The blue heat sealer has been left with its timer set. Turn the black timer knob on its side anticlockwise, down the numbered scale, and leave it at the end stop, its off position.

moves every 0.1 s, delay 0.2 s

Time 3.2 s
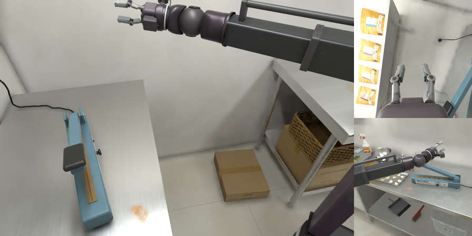C543 R459562417401492507494596526035e531566401

R482515463501476491500
R489514473500481492500
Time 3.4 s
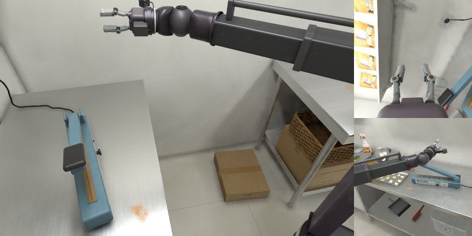C543 R452565407401497484493596526035e524566403

R493511481500486493500
R497507489500492496500
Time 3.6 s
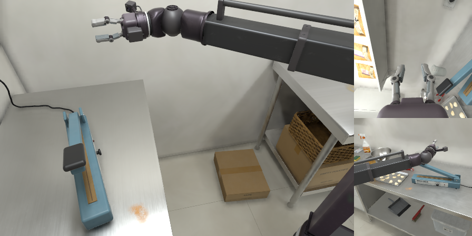C543 R449568400405503469495597525035e519566403

R499503496
hold
